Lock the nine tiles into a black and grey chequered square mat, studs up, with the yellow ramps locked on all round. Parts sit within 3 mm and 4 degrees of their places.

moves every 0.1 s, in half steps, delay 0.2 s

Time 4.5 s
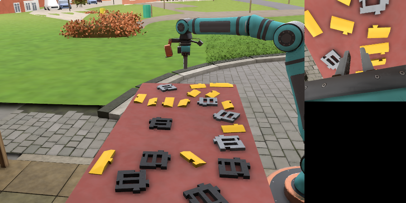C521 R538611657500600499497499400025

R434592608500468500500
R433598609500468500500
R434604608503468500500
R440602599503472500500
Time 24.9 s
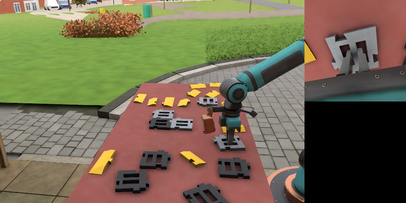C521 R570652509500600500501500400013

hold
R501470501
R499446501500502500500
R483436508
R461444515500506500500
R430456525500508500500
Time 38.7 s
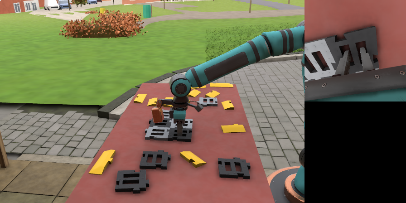C521 R521652532500600500482500402025

R517440475499518501500
R532450450500536500500
R550460425500554500500
R563466401500570500500
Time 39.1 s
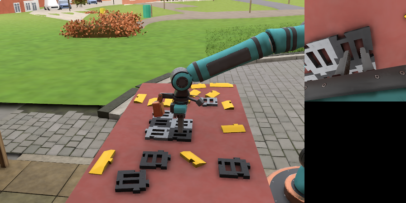C521 R523643528500600500474500403025

R575470384500580500500
R580478376499586499500
R583488373499588499500
R583496373499588499500
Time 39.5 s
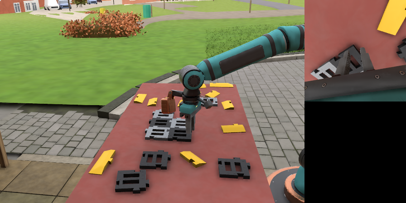C521 R533639511500600501438500422025

R583502370500588500500
R583510370499586501500
R583516370499586501500
R580524376497582500500
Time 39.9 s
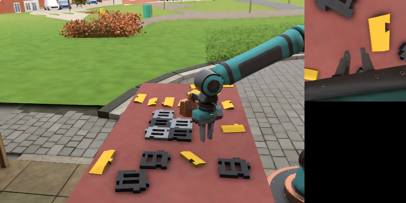C521 R544639493500600501411500455025

R573528386499576499500
R563532404499564499500
R550532427499548499500
R533526454499530499500
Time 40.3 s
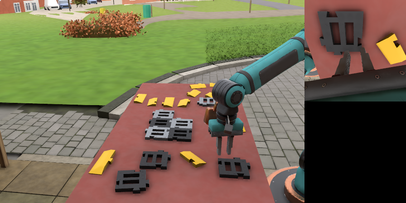C521 R556643473499600501400499498025

R517516475497516500500
hold
hold
hold
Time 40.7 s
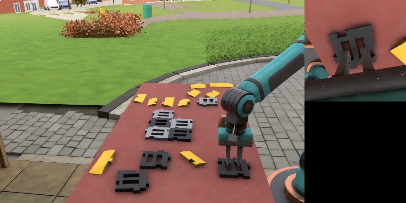C521 R561647466500600500401500516025

hold
R504506502
R504514502
R503522500
R501524501
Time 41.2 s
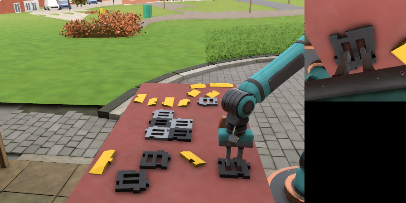C521 R561648465500600500401500516025

R501520501
hold
hold
hold
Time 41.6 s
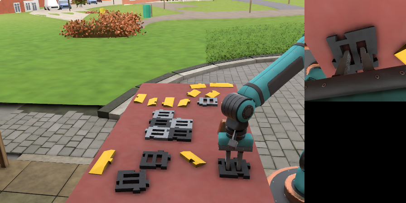C521 R561652465500600500401500516025

R503498500500500500475
hold
hold
R501498501
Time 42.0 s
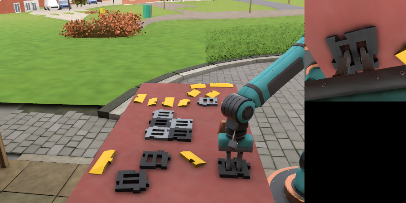C521 R561652465500600500401500516014

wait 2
R501470501
R501446504
R497438520500494500500
R491446542500484500500
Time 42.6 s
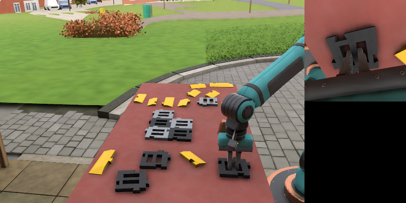C521 R561649465500600500401500516013

R480460577500472500500
R471466605500462500500
R465472631500452500500
R462476645501448501500
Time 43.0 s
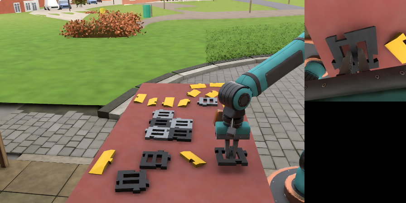C521 R559642475500600499400500503013

R461480653501444501500
R461484656501444501500
R460488658501442501500
R458492659501442501500
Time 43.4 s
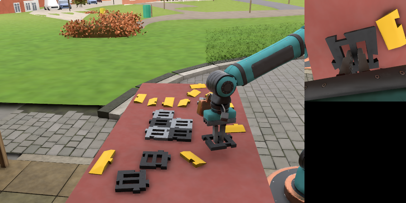C521 R552639498500600499403500474013

R458496659501442501500
R458498659501442501500
R460502658503442503500
R457506658503440503500
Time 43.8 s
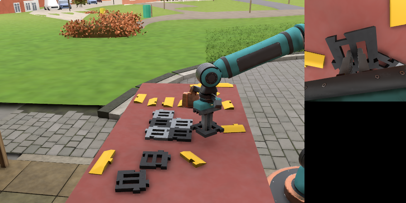C521 R546638523501600499417500445013

R459510656503440500500
R457512658503438500500
R458518659503438500500
R459522656501438501500
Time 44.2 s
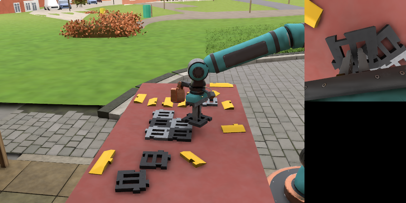C521 R540639545500600499436499423013

R463524646501440501500
R466526629501446501500
R474526603501456501500
R481524573501468501500
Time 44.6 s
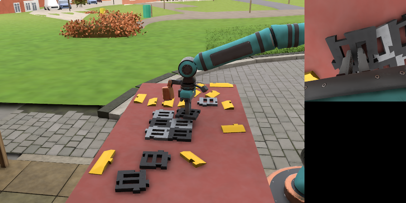C521 R533644571500600499469499405013

R489516544
hold
hold
hold
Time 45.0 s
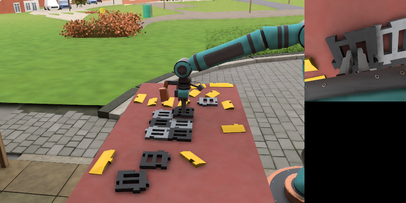C521 R530647581500600500482500402013

hold
hold
hold
R501498499
R500498497
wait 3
R503496500503498497500
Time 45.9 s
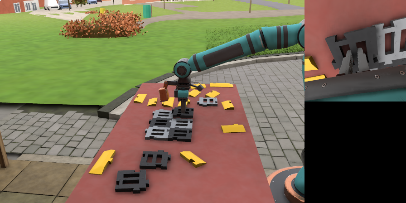C521 R530647581500600500482500402013

R503496500504498493500
R503500500504500493500
R503506500
R501506499
R497506497
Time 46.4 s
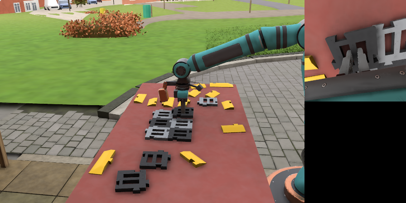C521 R530647581503600502483502402013

R497510497498500504500
R499518499497500506500
R503522500
R504520502
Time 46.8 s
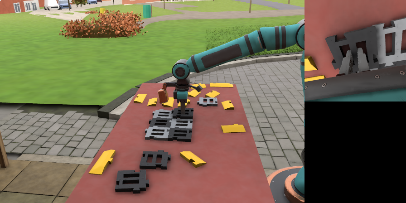C521 R530649581502600501482502402013

hold
R503504500499500501500
R501500499
hold
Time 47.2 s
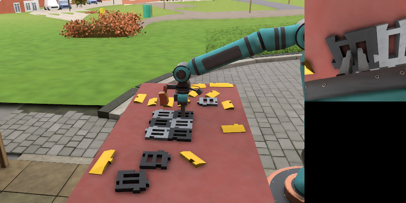C521 R530652581500600500482500402013

hold
R501500499499500501512
hold
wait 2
R501492499
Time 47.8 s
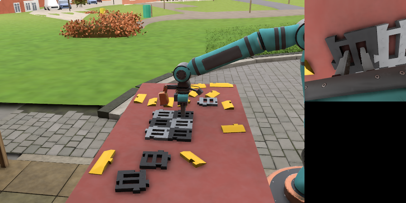C521 R530652581500600500482500402025

R501470499
R504446502500498500500
R514436512500486500500
R528442529500470500500
R547454552500448500500
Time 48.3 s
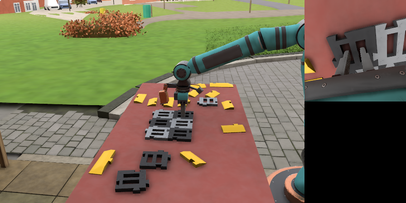C521 R530648581500600500483500401025

R565462573500428500500
R580470589500412500500
R590476599500402500500
R594488604501396499500
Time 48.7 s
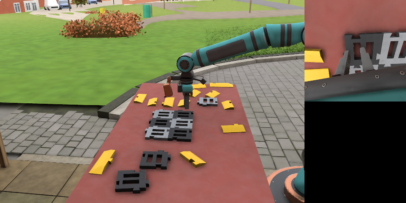C521 R536641588500600500506500400025

R595496605503394500500
R595508605501394499500
R595518605500396500500
R588526598501404499500
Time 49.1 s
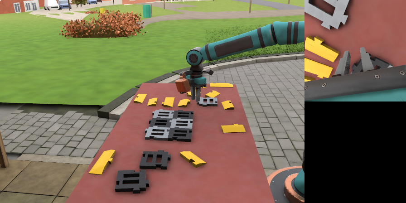C521 R550639604500600500558500419025

R579532588501414499500
R562536568501434499500
R546534550501452499500
R528524529501472499500
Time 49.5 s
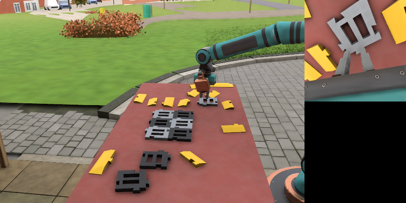C521 R564642619500600499592500461025

hold
hold
hold
R501498499
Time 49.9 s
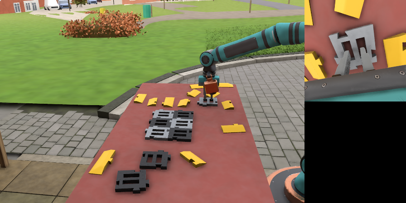C521 R570647626500600500598500481025

hold
R501502499
R501510499
R501518499
R503524497
R503522497
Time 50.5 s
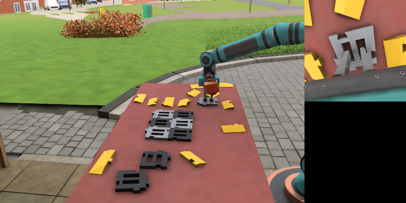C521 R570648626500600500598500481025

hold
R501506499
hold
R500500497500500500475
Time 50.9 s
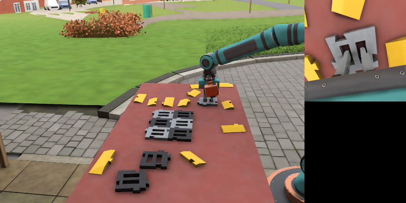C521 R571652626500600500598500481025

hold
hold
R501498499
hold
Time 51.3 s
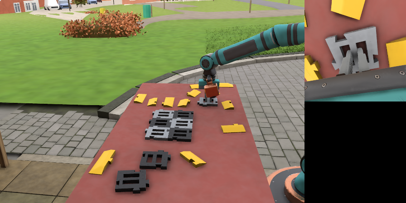C521 R570652626500600500598500481013

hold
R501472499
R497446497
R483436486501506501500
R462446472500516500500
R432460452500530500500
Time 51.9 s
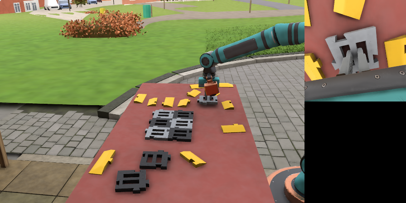C521 R570646626500600500598500481014

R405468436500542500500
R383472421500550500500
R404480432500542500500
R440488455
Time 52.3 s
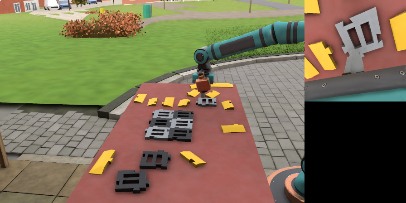C521 R557641617501600500592499462000

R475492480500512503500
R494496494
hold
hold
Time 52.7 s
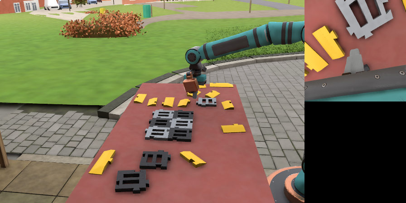C521 R549639612500600500587500451000

R522496512500490500513
R547496529500478500525
R581510550500462500500
R601528564500454500500
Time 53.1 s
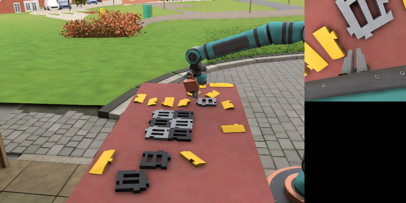C521 R550639613500600500589500453018

R595542559500456500500
R577544545500466500500
R546532528
R524516513501490499500
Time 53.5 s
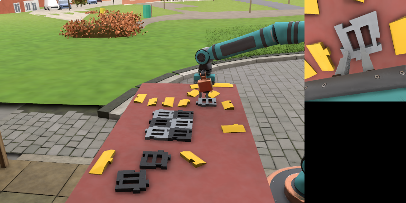C521 R566645623500600500597500477025

hold
hold
hold
R501506499
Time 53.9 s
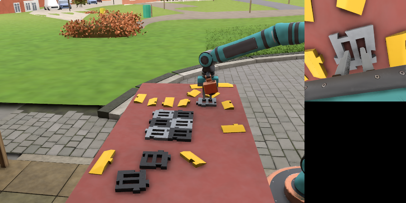C521 R569647625500600500598500481025

R503516500
R503524500
R501524499
R501518499
hold
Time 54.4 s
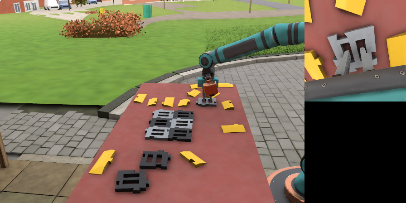C521 R569649625500600500598500481025

R501504499
hold
R501498499500500500475
hold
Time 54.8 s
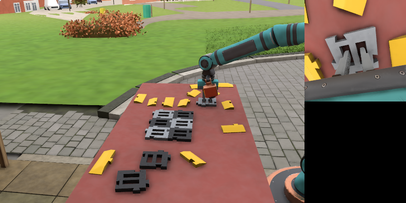C521 R569652625500600500598500481025

hold
hold
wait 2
R502470496
R499446496
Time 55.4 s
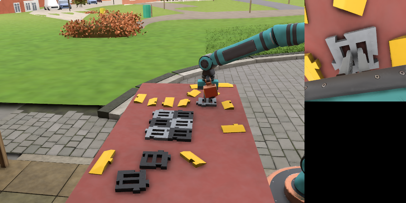C521 R569652625500600500598500481013

R483438486501506501500
R464446474500516500500
R433458453500530500500
R408466436500542500500
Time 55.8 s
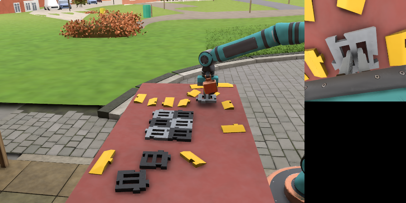C521 R567644624500600500598500478013

R386472421501550501500
R373476414500556503500
R368480408499560501500
R363484407499564501500
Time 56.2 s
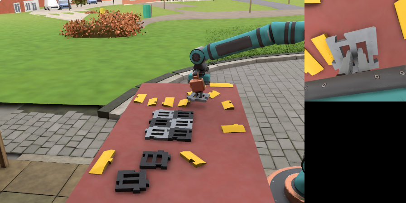C521 R550640613501600501589500454013

R362490405499566501500
R362496405500566503500
R362500405500566503500
R362504405500568503500
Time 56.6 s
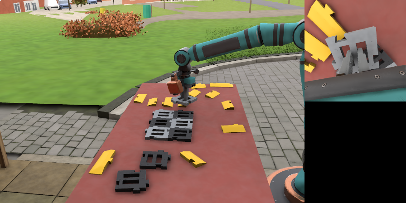C521 R528638599501600500567500426013

R362508405499570501500
R362512405499570501500
R363518407499570501500
R365522408501570501500
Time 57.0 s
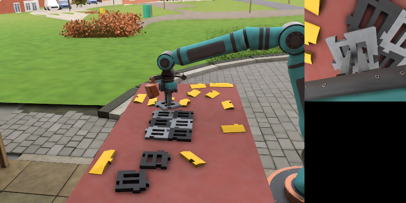C521 R509639586501600500539500408013

R373526414501568501500
R387528423501562501500
R411528439499548501500
R436526456499534501500
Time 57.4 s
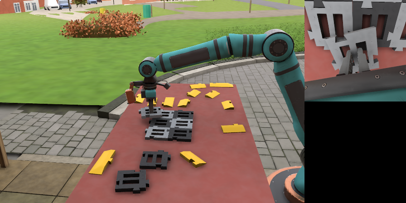C521 R485644570501600501498501400013

R464518477499520501500
R483508488
hold
hold
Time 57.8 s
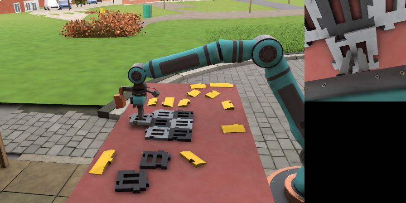C521 R477647565501600500483500401013

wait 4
R504496502
hold
hold
hold
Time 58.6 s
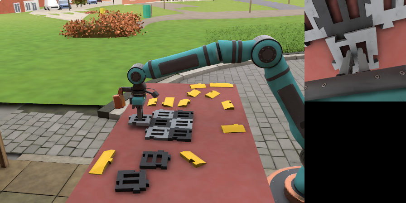C521 R476648565500600500482500402013

R501496501
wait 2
R500498500
R499500499
R499504499
R500506500
R503506503
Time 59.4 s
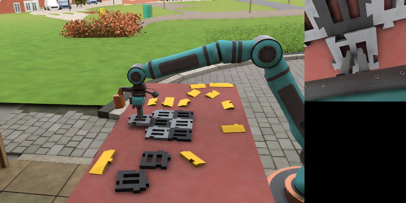C521 R476648565500600500482500402013

R504504504
R504506502
R503510500
R503516500
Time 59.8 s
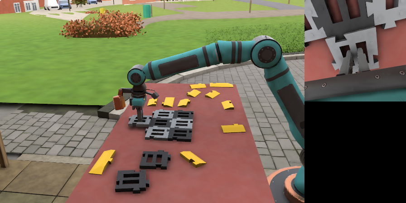C521 R476649565500600500482500402013

R503520500
R503512500
R503502500
hold
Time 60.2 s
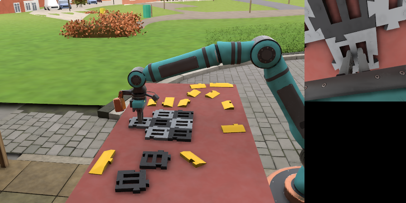C521 R476652565500600500482500402013

hold
R501500499500502500512
hold
hold
hold
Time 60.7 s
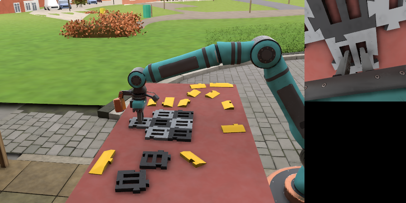C521 R476652565500600500482500402025

R501482501
R501456501
R504440490501506501500
R509440469501516501500
R515448438500532500500
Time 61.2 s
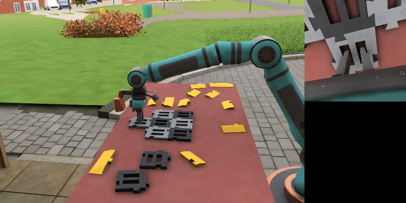C521 R476651565500600500482500402025

R520458406500550500500
R527466377500566500500
R530472355500576500500
R532478345500582500500
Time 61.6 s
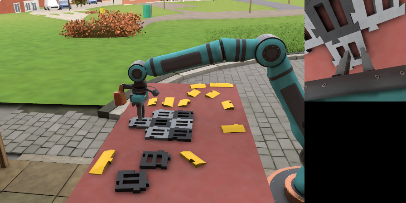C521 R478642555500600500463500407025

R533488341500584500500
R534494339500586500500
R536500338499586501500
R536508338499586501500
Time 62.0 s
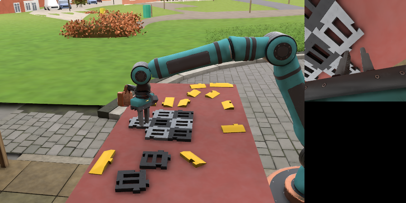C521 R483639530500600501427501432025

R534516339497586500500
R533522347499582499500
R531528359499576499500
R527530380500562500500
